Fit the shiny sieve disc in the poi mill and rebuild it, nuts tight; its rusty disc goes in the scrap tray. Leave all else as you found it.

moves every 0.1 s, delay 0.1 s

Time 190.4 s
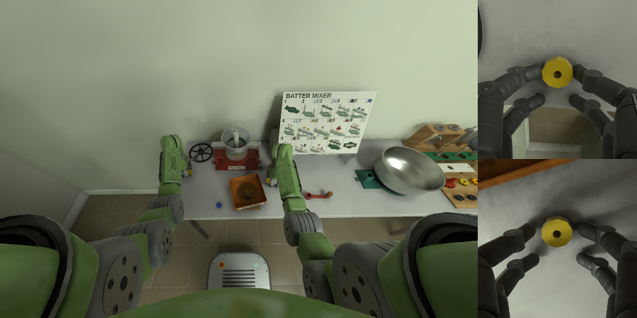C555 R544700358500600499500501600043t519470647i518529647m482529647r482471646e546633281 L423700371500600500507500400025t519520647i518479648m482482647r482518647e439634295 E500555

Rt500509500i500491500m500491500r500508500 Lt500490495i500518492m500513494r500487494
Rt500513500i500488500m500488500r500512500 Lt500487495i500519492m500515493r500484493
Rt500513500i500488500m500487500r500512500 Lt500485495i500520493m500513495r500487495
Rt500503499i500496499m500496499r500503499 Lm500507498
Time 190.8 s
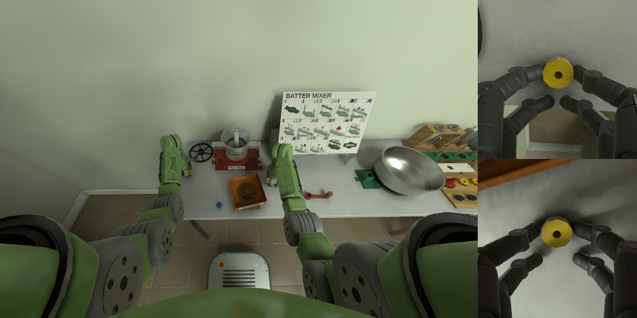C555 R544700358500600499500501600026t519479647i518522647m482521647r482479647e546633281 L423700371500600500507500400024t519520646i518481646m482493641r482507641e439634295 E500555

Rt500506497i500489496m500492497r500507497 Lm500505499r500495499
Rt500511494i500481492m500487493r500512494 Lm500505498
Rt500514494i500480492m500485493r500515494
Rt500515494i500479492m500487495r500513495
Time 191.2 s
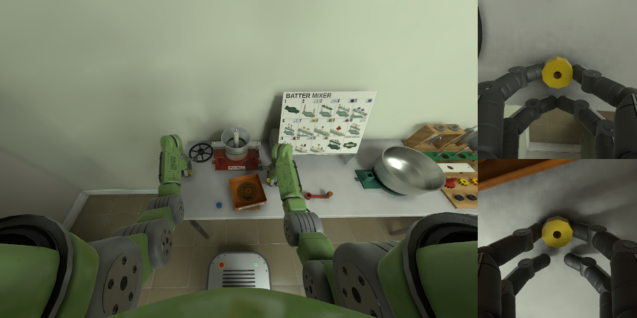C555 R544701358500600500500500600024t519480646i518520646m482509643r482489643e546633281 L423700371500600500507500400023t519519646i518480646m482494642r482506642e439634295 E500555

Rt500515495m500494498r500507498
hold
Rm500495498
hold
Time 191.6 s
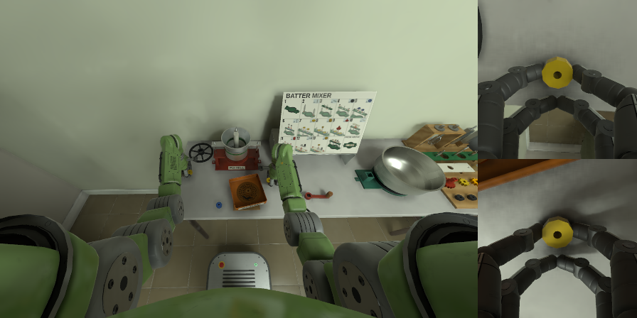C555 R544700358500600500500500600024t519481647i518520646m482506642r482493642e546633281 L423700371500600500507500400023t519519646i518480646m482494642r482506642e439634295 E500555

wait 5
L500498499
L500496499
L500493499
R501496499 L500489499
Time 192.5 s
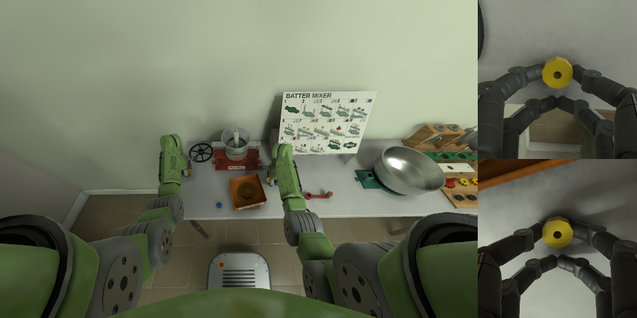C555 R544700358500600499500501600024t519481647i518520646m482506642r482493642e546633281 L423698371500600500507500400023t519519646i518480646m482494642r482506642e439634295 E500555

R501493499 L500487499
R500489499 L501488499
R500487499 L501491499
R500489499 L500495499
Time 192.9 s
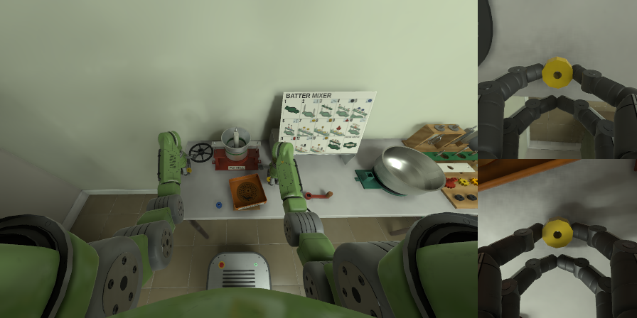C555 R544696358500600500500500600024t519481647i518520646m482506642r482493642e546632281 L423694371500600500507500400023t519519646i518480646m482494642r482506642e439633295 E500555

R500492499
R500495499
R501498499
hold
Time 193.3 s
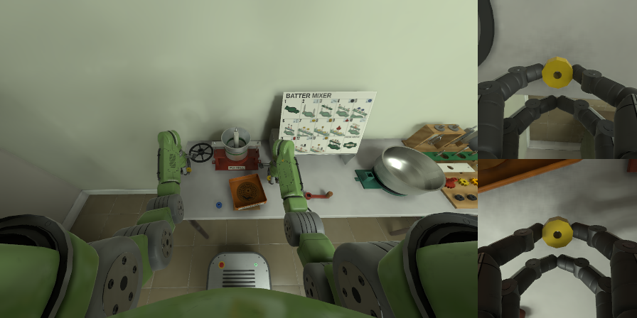C555 R544694358500600500500500600024t519481647i518520646m482506642r482493642e547631281 L423694371500600500507500400023t519519646i518480646m482494642r482506642e439633295 E500555

hold
R499494501501499500500 L503493500500499500500
R498488505501497500500 L507487501500498501500
R496478509502494501500 L512477503500495501500
R494469513503492501500 L516468506500493500500
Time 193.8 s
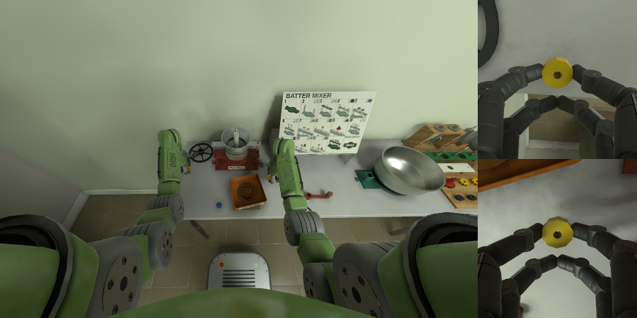C555 R543689361500600501495499600024t519481647i518520646m482506642r482493642e546630282 L425689372499600500511500401023t519519646i518480646m482494642r482506642e440632296 E500555

R492460516503490501500 L521460508501492500500
R491454518503489500500 L525456510501490501500
R491452519502489500500 L528456512500490501500
R490453521500488500500 L531457514499490500500
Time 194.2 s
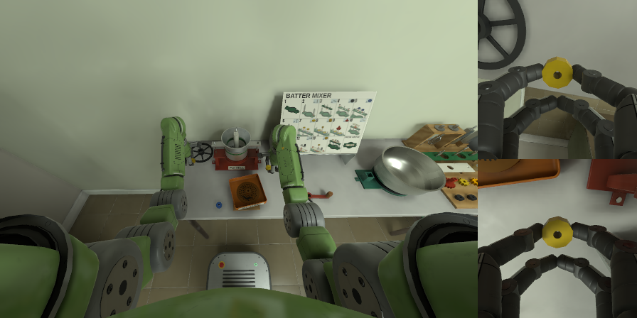C555 R539670369499600506480494598024t519481647i518520646m482506642r482493642e545622290 L436671377498600502525502403023t519519646i518480646m482494642r482506642e444627301 E500555

R487456525499488499500 L534460514499490499500
R484460529499488499500 L535463515499490499500
R482466533498489499500 L536466515499490499500
R481473535498489499500 L536469514500491499500
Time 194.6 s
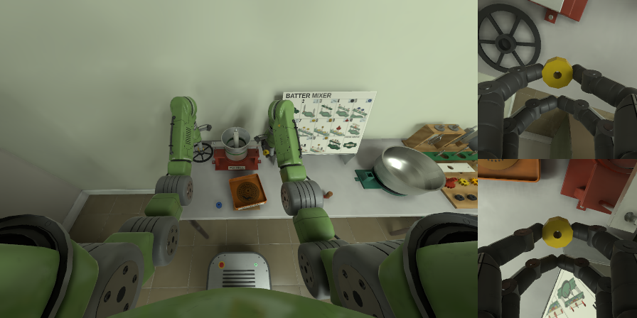C555 R532653382499600503462497593024t519481647i518520646m482506642r482493642e541607305 L451654384499600500540500408023t519519646i518480646m482494642r482506642e450616310 E500555

R483482532498490499500 L532477511500492500500
R487491525499493499500 L525487508500494500500
R492500514500496500500 L515497504500497499500
R496505505 L506504500500498499500
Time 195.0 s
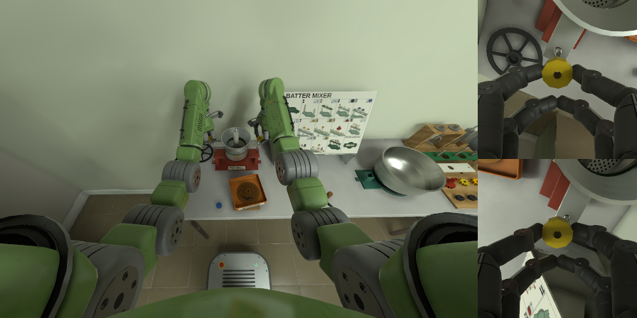C555 R527648393501600500452501588024t519481647i518520646m482506642r482493642e537596317 L462648388499600500548500412023t519519646i518480646m482494642r482506642e455611315 E500555

R499505500 L501504498
hold
L500499498
hold
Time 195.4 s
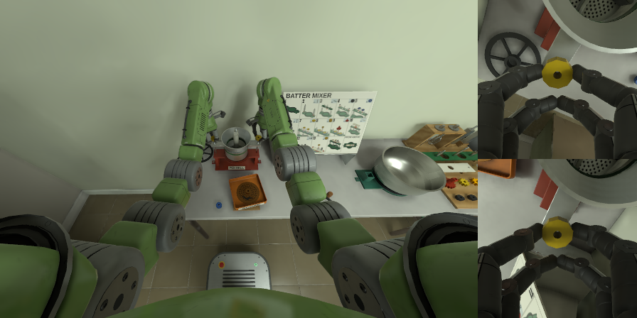C555 R526650394500600500452500588024t519481647i518520646m482506642r482493642e537597317 L462650388500600500549500413023t519519646i518480646m482494642r482506642e455611315 E500555

hold
hold
L499499497
hold
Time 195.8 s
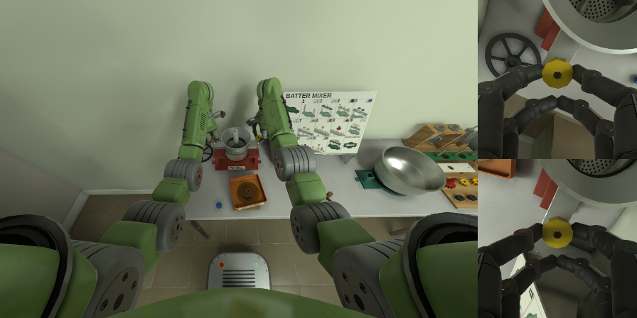C555 R526650394500600500452500588024t519481647i518520646m482506642r482493642e537597317 L462650388500600500549500413023t519519646i518480646m482494642r482506642e455611315 E500555

hold
hold
hold
R501500498
R501501498500499500500 L499500499
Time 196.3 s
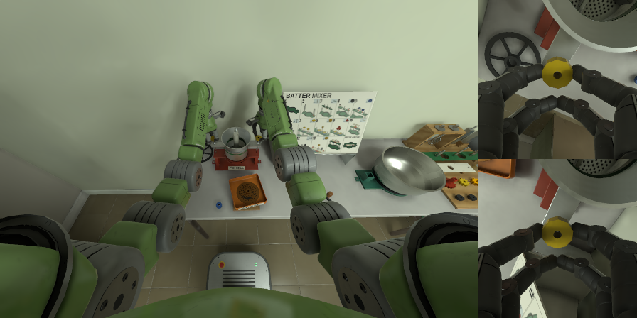C555 R526650394500600500452500588024t519481647i518520646m482506642r482493642e537597317 L462650388500600500549500413023t519519646i518480646m482494642r482506642e455612315 E500555

R500502498 L499502499
R500503498 L499503498
R500504498 L500504497
R501504498 L500504498
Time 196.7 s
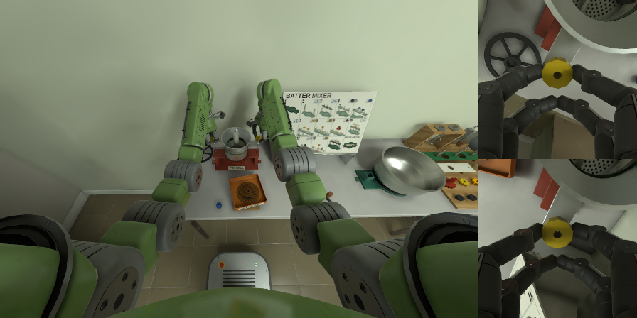C555 R526652394500600500451500587024t519481647i518520646m482506642r482493642e537598317 L462652388500600500549500413023t519519646i518480646m482494642r482506642e455612315 E500555

R501504498 L500504498
R500504498 L500503498
R500504498e500497504 L500504498
R500504498 L500504498
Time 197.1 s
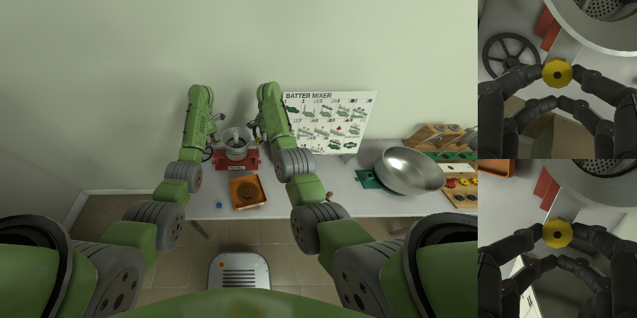C555 R526655394500600500451500587024t519481647i518520646m482506642r482493642e537599317 L462655388500600499549500413023t519519646i518480646m482494642r482506642e455613314 E500555

R500503498 L500503498
R500503498 L499503498
R500502499 L499502498
hold
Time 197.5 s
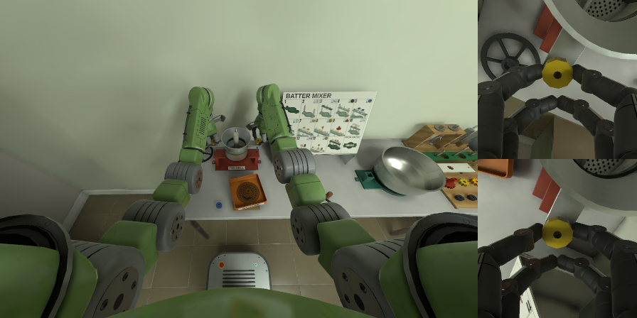C555 R526656394500600500451500587024t519481647i518520646m482506642r482493642e537600317 L462656388500600500549500413023t519520646i518480646m482494642r482506642e455614314 E500555

hold
hold
R501499497500508500500 L499498499501508500500
R501499496500516500500 L499498500501516500500
R501499496500518500500 L499498501500518500500
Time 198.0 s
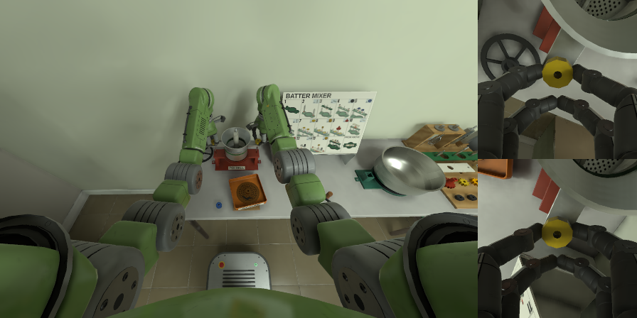C555 R526656393500600500462500592024t519481647i518520646m482506642r482493642e537601316 L462656389500600500538500408024t519520646i518480646m482494642r482506642e455614314 E500555

R501499496500517500500t500511496i500484494m500496498r500504498 L499498501500517500500t500490496i500516494m500504498r500496498
R501499497500511500500t500504499i500494499m500499500r500501500 L499498500500511500500t500496499i500505499m500501500r500499500
Rt500499500i500501500m500501500r500499500 Lt500501500i500499500m500499500r500501500
Rt500499500i500501500m500501500r500499500 Lt500501500i500499500m500499500
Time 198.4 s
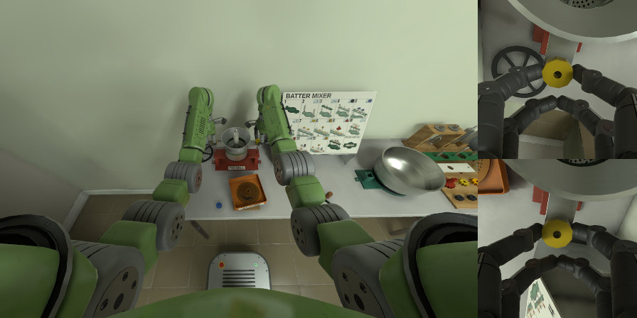C555 R527656393500600500477500597027t519479647i518521647m482507642r482492642e538602316 L461656389500600500522500403027t519521647i518479647m482493642r482507642e455613315 E500555

Rt500499500i500502500m500502500r500498500 L500499498t500501500i500498500m500498500r500502500
Rt500498500i500502500m500503500r500498500 Lt500502500i500498500m500498500r500503500
Rt500495499i500505499m500508501r500492501 Lt500505500i500495500m500492501r500508501
Ri500504500m500513503r500488503 Li500496500m500487503r500513503
Rt500498500i500502500m500513504r500487503 Lt500502500i500498500m500487504r500513504
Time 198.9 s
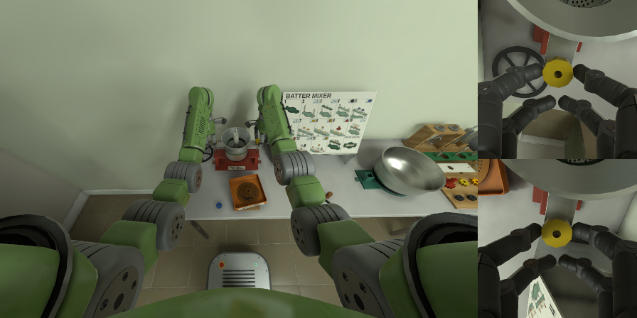C555 R527656393500600500477500597035t519474646i518525646m482513643r482486643e538602316 L461656389500600500522500403035t519526647i518475647m482486643r482514643e455613315 E500555

Rm500511503r500490503 Lt500499500m500490503r500510503
R501499497 L499499499m500494502r500506502
R505498490m500504501r500497501 L495498506
R510497484r500498501 L489497513m500498500
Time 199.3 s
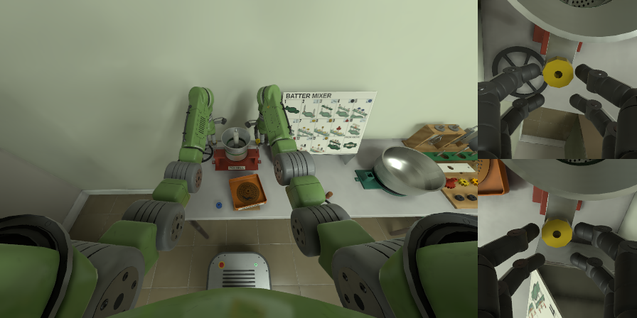C555 R528656391500600500477500597037t519474647i518527647m482524646r482476646e538603315 L461656391500600500522500403036t519527647i518474647m482476647r482524647e455612316 E500555

R516498487 L484496511r500501500
R516500495i500491498r500499500 L483497502m500499500r500501500
R502501515i500486498 L498498483t500488498
R485500532i500487498 L515499466t500491498
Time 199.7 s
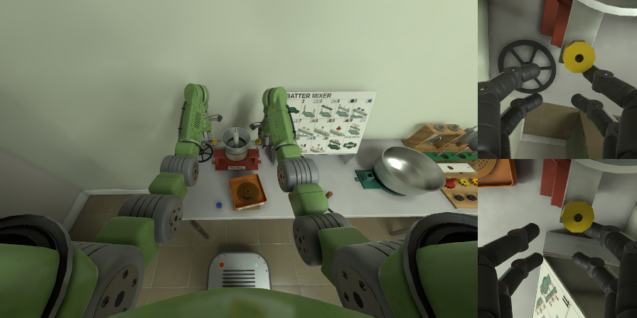C555 R533656390500600500477500597040t519474647i518530647m482525646r482475647e540603315 L455655393500600500522500403037t519528647i518474647m482475646r482525647e452612316 E500555

R479497523i500496499 L521500474t500498499
R480497504i500501500 L520500491t500502500
R477498498t501509498 L523500497i500508499
R479498498t501515497 L521501498i500515498
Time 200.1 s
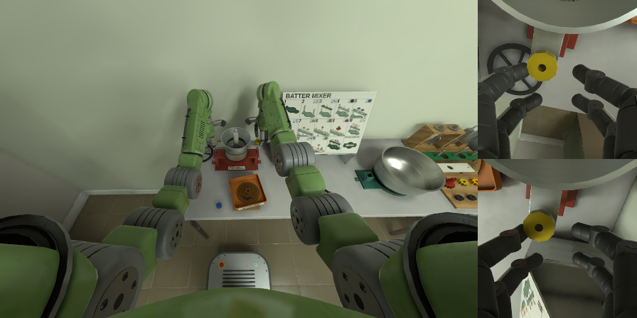C555 R523656397500600499477501597045t518463648i518524646m482525646r482475646e535598321 L465655386499600501523501403047t519525646i518462648m482475647r482525647e456616312 E500555

R496499485t500517497 L504501514i500518497
R514499468t500507498i500499500m500498500r500503500 L486500531i500516497
R521499473t500505499i500491498m500491498r500510498 L480499524i500507498
R520498490t500497501i500501500m500501500r500501500 L481498505i500498500
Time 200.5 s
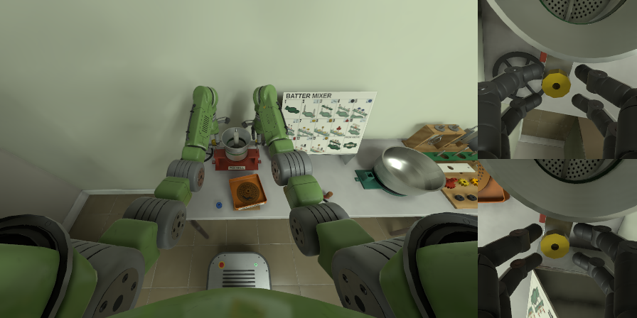C555 R526656388500600501477499597040t519477646i518533648m482523646r482477646e538605312 L463656394500600499522499403037t519533648i518480645m482475647r482525647e456609318 E500555

R522500497i500492499r500498501 L477499498t499491499i500495501
R519501498i500486498m500505501r500495501 L477499498t498485498
R503501513i500483497 L494499485t499483498i500497501
R486500532i500485497 L513499468t499486497
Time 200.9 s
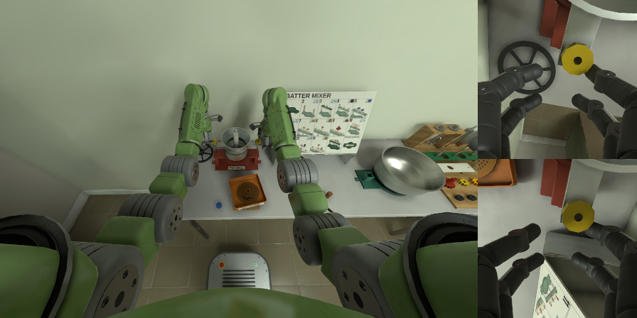C555 R533656390500600500477500597038t519475647i518529647m482525646r482475647e540604315 L455656393500600500522500403036t518528647i518476646m482475647r482525647e452612317 E500555

R479498525i500496499 L521500473t500496499
R480497506i500502501 L520500490t500503500
R477498498t501509498i500505501 L522500496t501505501
R477499499t501514498 L521501497t501505501i500513498
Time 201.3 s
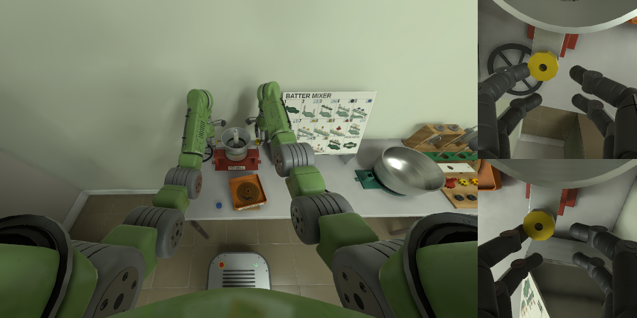C555 R524656397500600499477501597044t518463648i518523646m482525647r482475647e535598321 L464655386499600501523501403044t518523646i518463648m482475647r482525647e456616312 E500555

R492499487t501517497 L506501511i500517497
R512499469t500515497 L488501530i500516497
R520499471t500506498 L480499526i500509498
R520499488t500498501 L481498507i500499500
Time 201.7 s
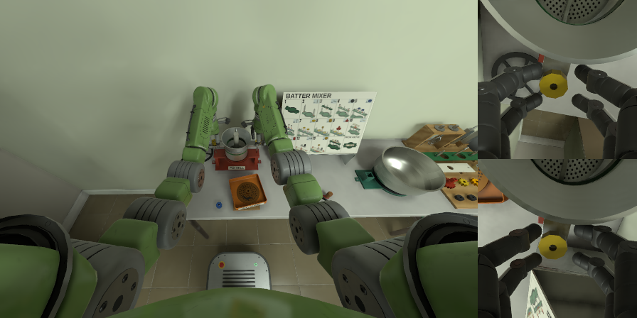C555 R526656388500600500477500597035t519481645i518532648m482525647r482474647e538606312 L463656394500600499522499403036t520532648i518480645m482475647r482525647e456609318 E500555

R522500497t500495502i500493499 L477498499t499492499i500495501
R521500498t500495501i500485498 L476499500t498486498
R506501510i500482497 L490499488t498483497i500496501
R488501529i500483497 L510499469t499485497
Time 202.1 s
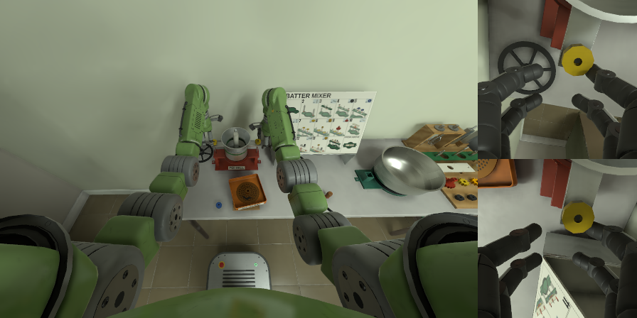C555 R532656391500600500477500597036t519475646i518527647m482525647r482474647e540605314 L456656392500600500522500403034t518525647i518476646m482475647r482525647e452612317 E500555

R480498528i500493499 L520500470t500496499
R481497509i500501501 L520500487t501503501
R478498498i500505501 L522500495t501505501
R477498499t501513498 L523500496i500513499
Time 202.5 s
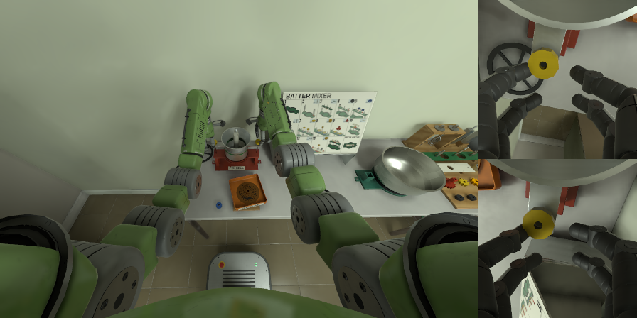C555 R524657397500600499477501597043t518463648i518522646m482525647r482474647e536599321 L464656386499600501523501403045t518523646i518462648m482475647r482525647e456617312 E500555

R489498491t501516498 L510501507i500517498
R508499472t500516498e507522476 L491501527i500517497
R519499469t500510498e512520473 L481500528i500511497
R521499484t500499500 L481497511i500501500
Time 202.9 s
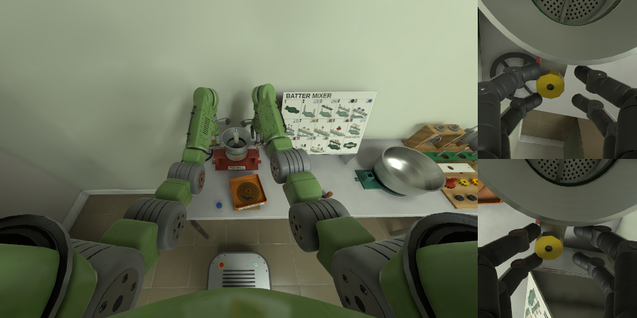C555 R525656389500600500477500597034t519480646i518530647m482525647r482475647e537605312 L463656393500600499523499403035t519531647i518480645m482475647r482525647e456610318 E500555

R522499496t500495501 L479497499i500496501
R522500497t500494501i500486498 L475499500t499488498i500494501
R510500507i500483498 L486499492t499484498i500496501
R491501526i500483497 L506499473t499483497
